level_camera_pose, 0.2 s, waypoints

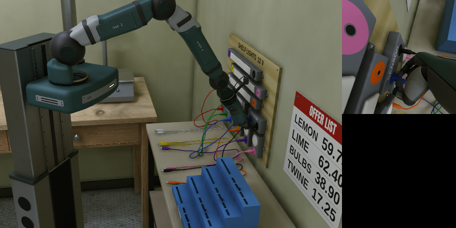R 324 660 1436, 51 54 67, 14 71 -69, 0, tips 15 36 106, 18 56 109, 7 45 63. Base. Camera 854, 1 41 91, 100 -2 0
R581665609551554567514571431000t500500500i500500500m500500500 B500500500

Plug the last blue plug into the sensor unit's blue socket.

R581665609550555567514571431000t502506497i501493496 B500500499
